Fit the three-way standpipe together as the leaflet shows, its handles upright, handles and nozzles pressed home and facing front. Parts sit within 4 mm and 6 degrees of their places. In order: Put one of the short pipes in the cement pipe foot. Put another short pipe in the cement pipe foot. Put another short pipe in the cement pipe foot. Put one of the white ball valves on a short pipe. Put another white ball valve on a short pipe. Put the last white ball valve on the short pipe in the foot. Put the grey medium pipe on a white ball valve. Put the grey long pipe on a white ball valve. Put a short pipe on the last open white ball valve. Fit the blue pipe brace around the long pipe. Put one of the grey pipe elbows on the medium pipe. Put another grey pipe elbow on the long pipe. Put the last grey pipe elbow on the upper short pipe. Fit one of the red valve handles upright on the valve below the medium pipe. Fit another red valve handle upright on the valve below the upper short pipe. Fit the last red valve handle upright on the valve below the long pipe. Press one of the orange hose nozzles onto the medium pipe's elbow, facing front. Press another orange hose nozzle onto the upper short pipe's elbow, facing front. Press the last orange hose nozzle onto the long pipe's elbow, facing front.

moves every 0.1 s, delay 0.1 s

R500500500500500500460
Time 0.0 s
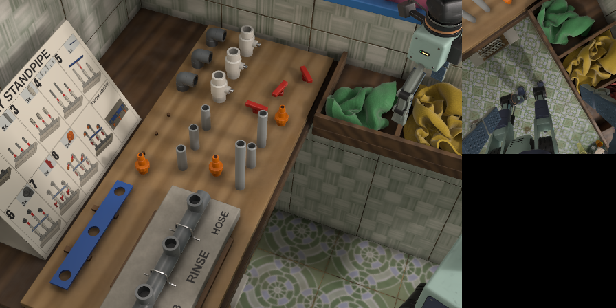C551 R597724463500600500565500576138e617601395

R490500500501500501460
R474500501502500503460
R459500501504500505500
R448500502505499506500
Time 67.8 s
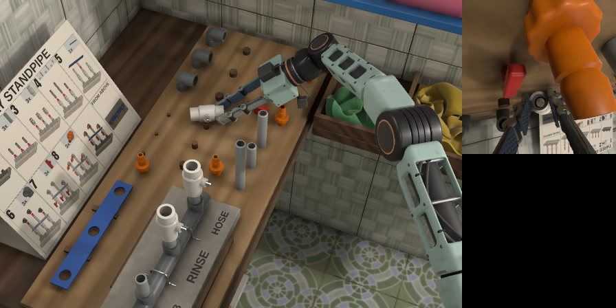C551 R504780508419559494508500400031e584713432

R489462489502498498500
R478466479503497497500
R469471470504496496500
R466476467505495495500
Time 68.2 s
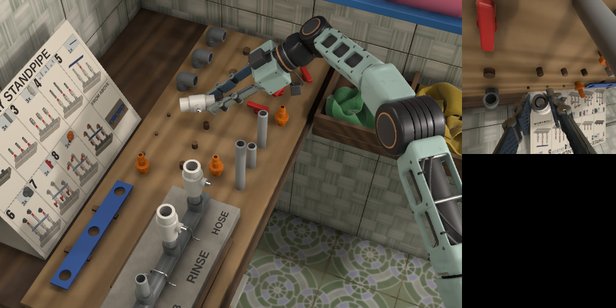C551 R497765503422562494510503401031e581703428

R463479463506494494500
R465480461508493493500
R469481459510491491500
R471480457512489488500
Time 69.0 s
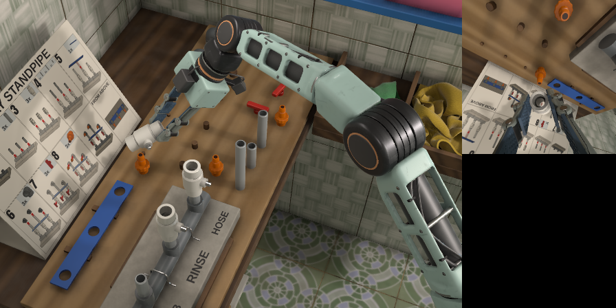C551 R470748467447585498543524413031e562680402

R480483452519483481500
R482484452519483482500
R483483452519482482500
R484484452519482481500
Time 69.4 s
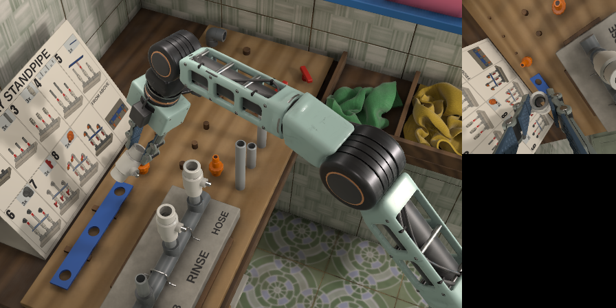C551 R461740446472595513571530436031e551676385

R484484451519483481500
R486483449519483481500
R488484449519483481500
R492485449517484483500
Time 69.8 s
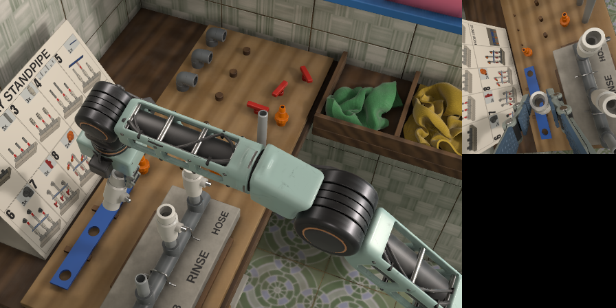C551 R454733425493593536591520465031e540678368

R496485448516485484500
R502485449514488486500
R512488449509491490500
R522491452505495494500
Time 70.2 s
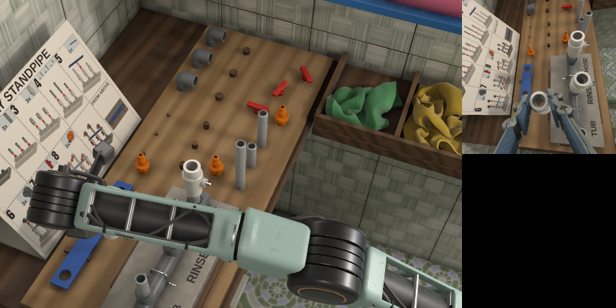C551 R453726402505583556599503487031e535680350

R529493456502498497500
R528500460
R520509474
R510516488
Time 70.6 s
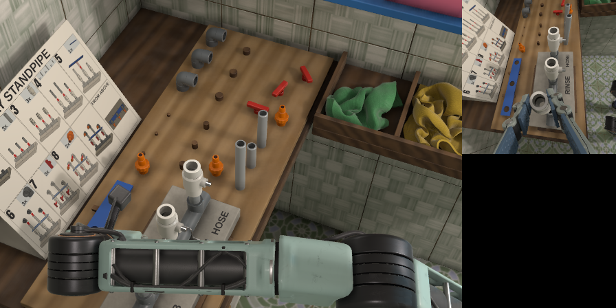C551 R464725384505581559600500491031e547669338

R503513497
hold
hold
R500500500
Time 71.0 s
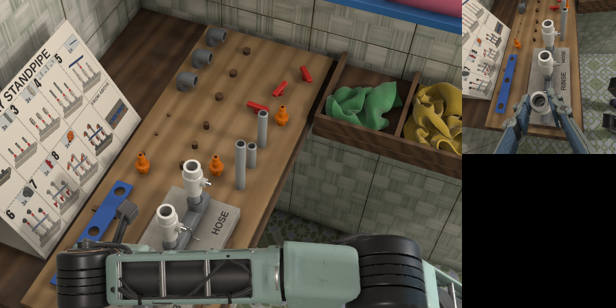C551 R466729383506581558600499490031e549668337

hold
R500503501
R500507503500500501500
R500509503
R500508501
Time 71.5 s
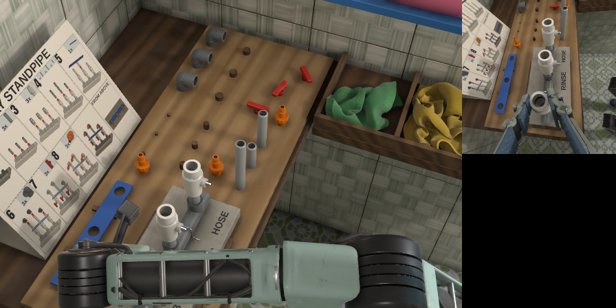C551 R466730383506581558600500490031e549668337

R500508500
R500509499
R500510500
R500510500
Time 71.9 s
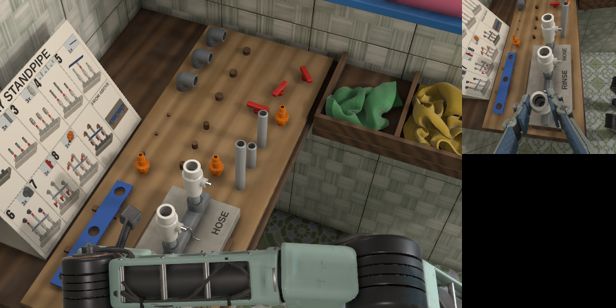C551 R466734383505581558600500490031e549668337

R500506500
hold
hold
R499502500500500500519
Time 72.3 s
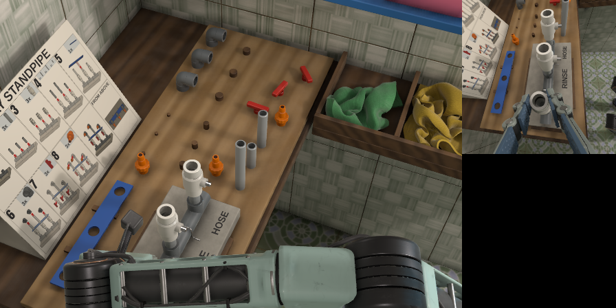C551 R466737383505581558600500490031e549668337

hold
hold
hold
R501499500
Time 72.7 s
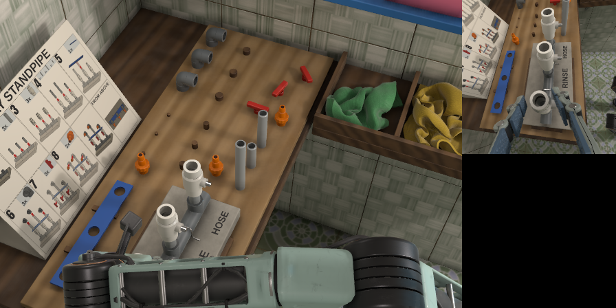C551 R465737383505581558600500490050e548668337

hold
R500491500
R500477500
R501464502
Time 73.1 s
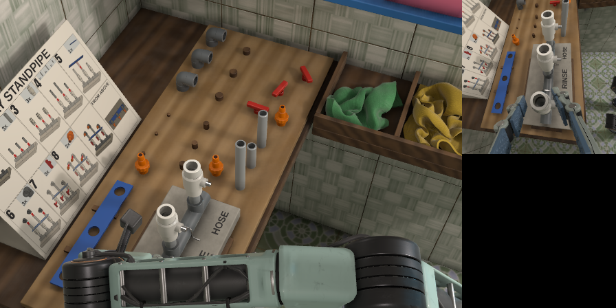C551 R465734383505581558600500490050e549668337

R503456505500499500500
R508462516499495500500
R517478532498491499500
R525490545498488499500
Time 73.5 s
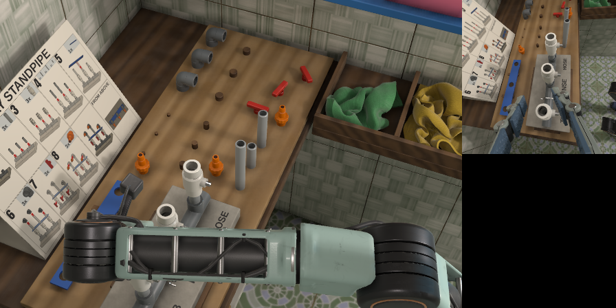C551 R468718388502582558600500496050e553665339

R526496548498487499500
R526499548498487499500
R525502547498489499500
R526503548499490499488
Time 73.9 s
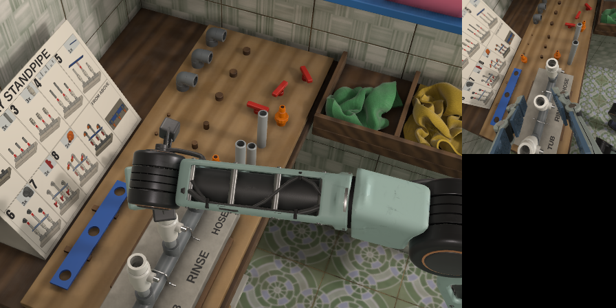C551 R480717409493584554599499515050e568656347

R525505549499490499500
R525507549498490499500
R524508549498491499500
R524509547499491500500
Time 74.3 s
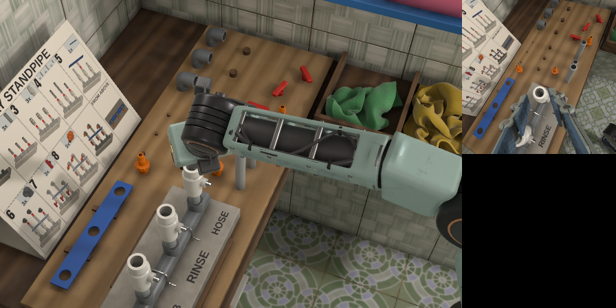C551 R491720430487585550596498529038e578653353

R525512548499491500500
R525514546499490499500
R525517545499489499500
R526518544498488499500
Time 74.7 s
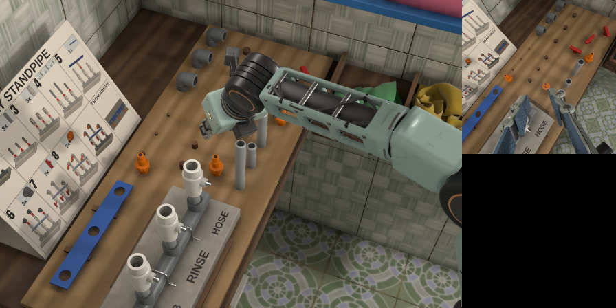C551 R503725450480587546590498543038e581652358

R528521543498486499500
R527523541498486499500
R528524541498485499500
R527525539498484499500
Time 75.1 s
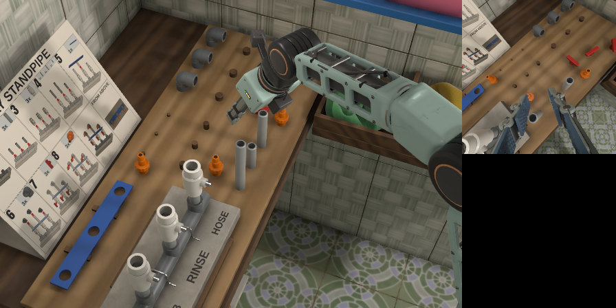C551 R515735468473589538580499560038e580654368

R527525536499484499500
R523522531499486499500
R516516522499490499500
R510510513499494499500
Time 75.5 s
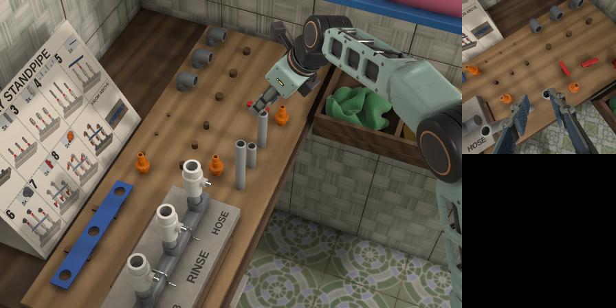C551 R526745482467590528565500576038e580659382

hold
hold
R500500499
hold
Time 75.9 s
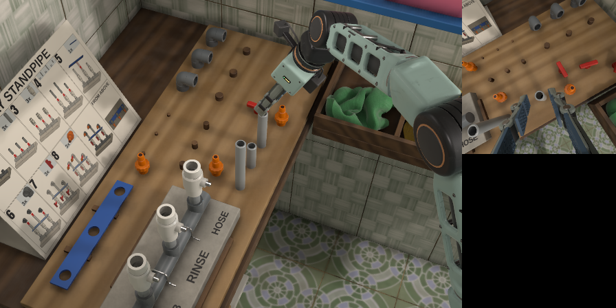C551 R528746484466590527562500578038e580661386

R499506500
R497516501501500499500
R496524502
R495526503
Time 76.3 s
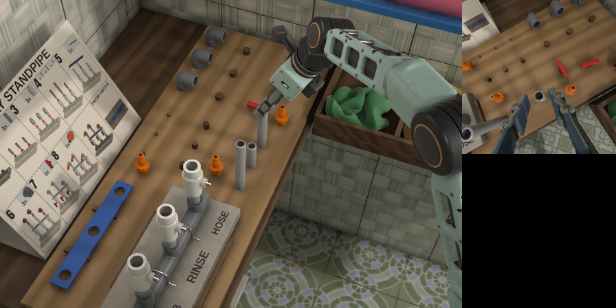C551 R527751485467590527562499578038e580661387

R496523503
R496517503
R498510502
hold
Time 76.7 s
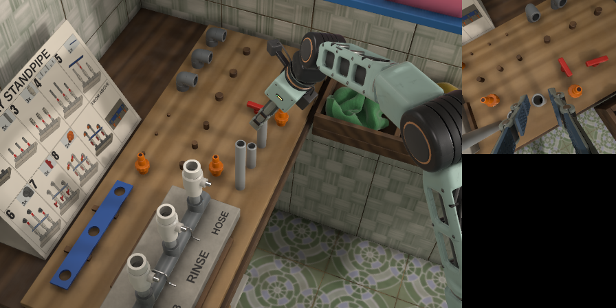C551 R525760486467590527562499578038e577664391

hold
R500499499500500500462
hold
hold
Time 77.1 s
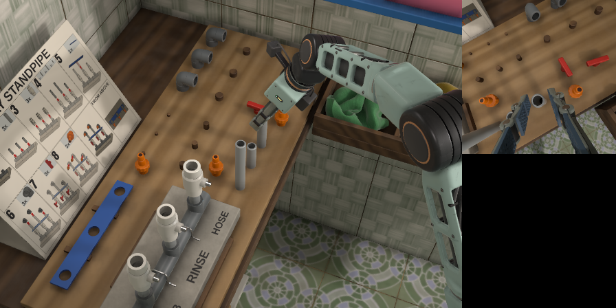C551 R525760486467590527562499578033e577664391

hold
hold
hold
hold
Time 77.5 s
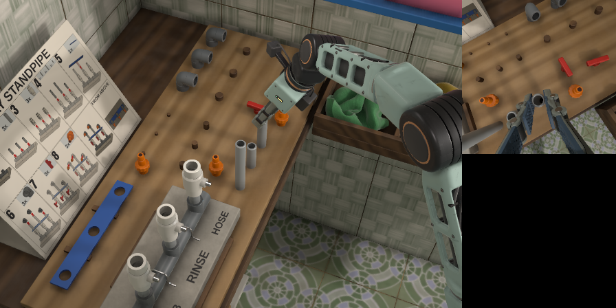C551 R525760486467590527562499578020e577664391

hold
R500486500
R499470500e500495491
R494460495500498500500
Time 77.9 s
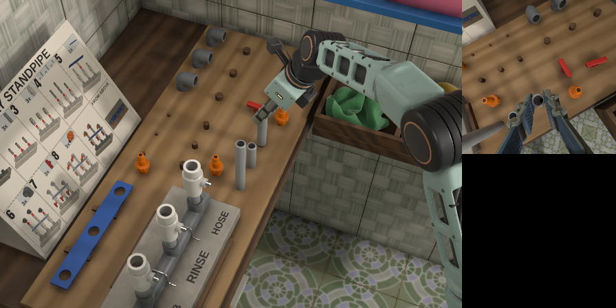C551 R525756486467590527562499578020e578664390

R487459489500496500500
R480459481500494500500
R473462475499492500500
R470465473500492500500
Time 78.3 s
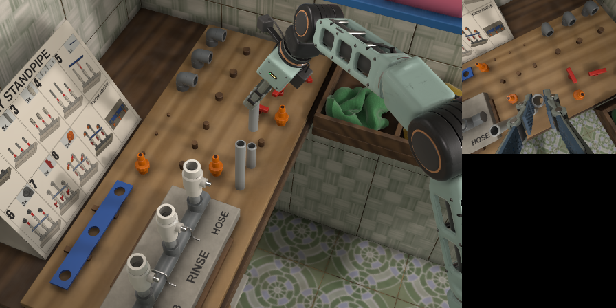C551 R518738480465590525557499582020e578660384

R470466472500492500500
R470464471500491500500
R470466471500492500500
R471468469500492500500
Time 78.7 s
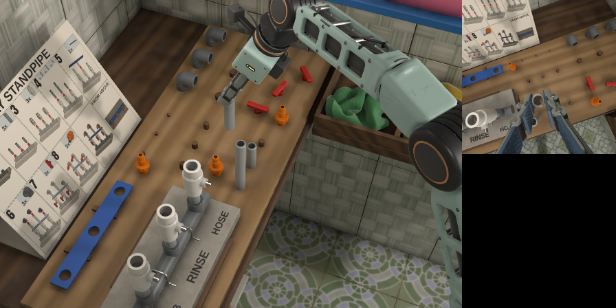C551 R505723468463591521546499589020e577658379

R472469466500493500500
R473471463499494500500
R473474459499495501500
R476478457500496501500
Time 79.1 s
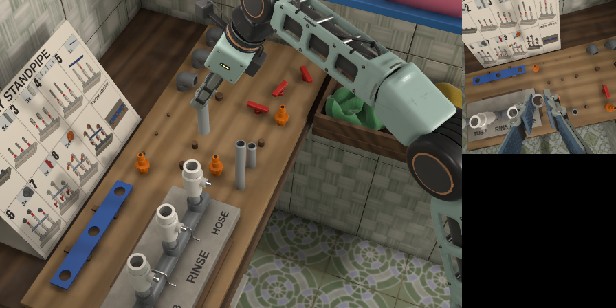C551 R493710453461591517537499593020e576658375

R478481455500497500500
R480485452
R481489450499499500500
R484492449
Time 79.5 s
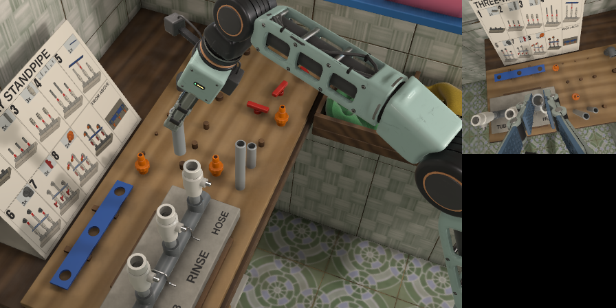C551 R483702433461591516534499594020e576655368

R484494450
R484497449
R484499449
R485502447
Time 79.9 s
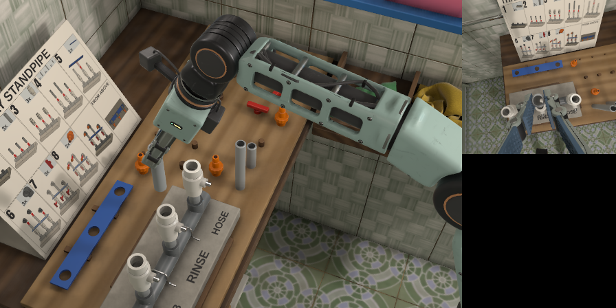C551 R475700411460591515534499594020e579653360

R486504449
R487509451
R488512456
R493516472
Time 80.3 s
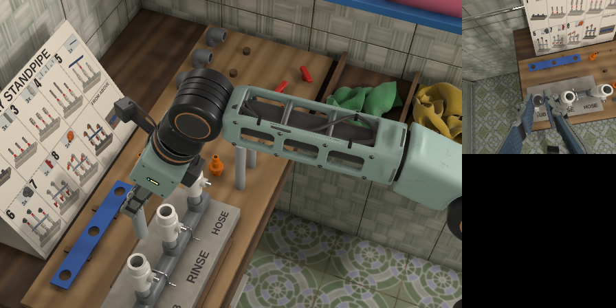C551 R469703389461591516534499594020e580652355

R497518488
R499512497
R500504499
hold
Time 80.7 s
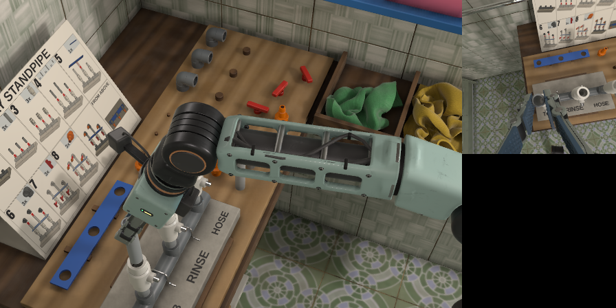C551 R467709384460590515534499594020e580652353

hold
R499504502
R499509503501500500500
R499510502
R500508500
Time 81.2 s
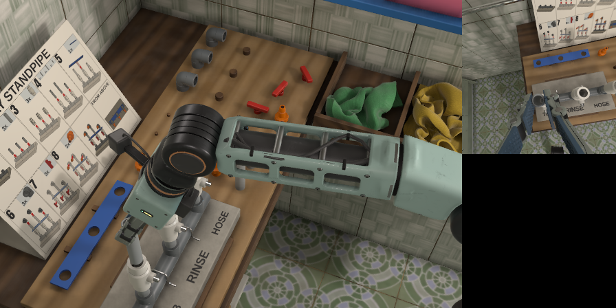C551 R467711384460590516534498594020e580652353

R500508500
R500510500
R499510500
R500510499
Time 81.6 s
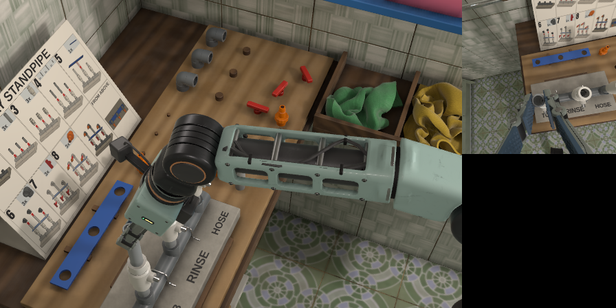C551 R467715384460590516534498594020e580652353

R500507499
R500502500
hold
hold
R500501500500500500518
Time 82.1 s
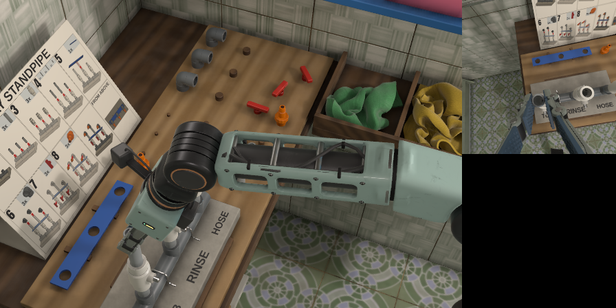C551 R467717384460590516534498594020e580652353

hold
hold
hold
R500500500
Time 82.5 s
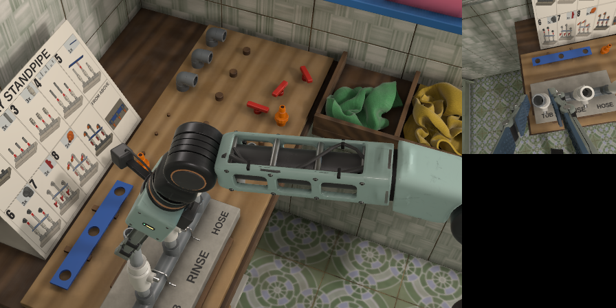C551 R467717384460590516534498594038e580652353

hold
R500492500
R500477500
R504465504500501500500
R510461512500503500500
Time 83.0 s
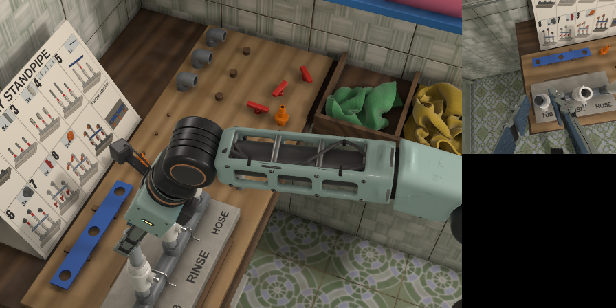C551 R467711384460590516534498594038e580652353

R518472523500505500500
R526493534500507500500
R530510542500508500500
R530518543500507500500
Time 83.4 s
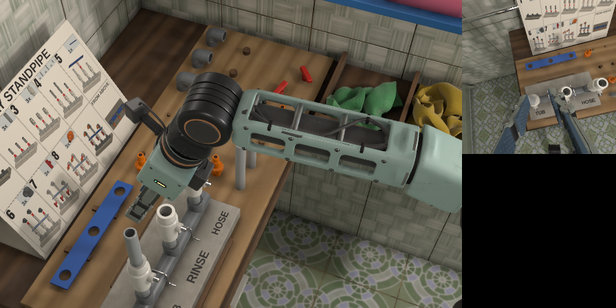C551 R474702393461590519540498591038e584651354

R530521543500507500500
R529522542499507500500
R528522542500507499500
R528523543500507499500
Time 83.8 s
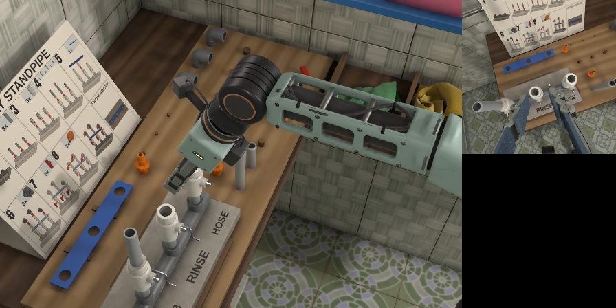C551 R487710411463590522550499587038e591650354

R527524542500506500500
R526525543500505500500
R525525542500505500500
R524526541500504500500
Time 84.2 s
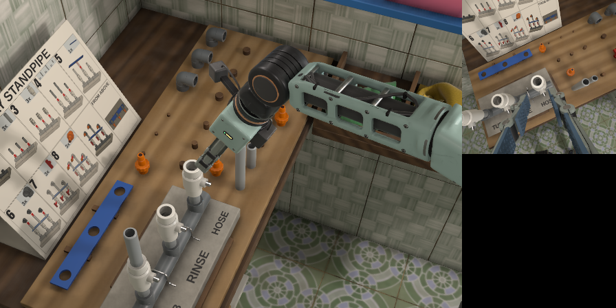C551 R500721430465591524557500582038e591650357

R524526542501503500500
R522526540501503499500
R519522534
R513517525500501500500
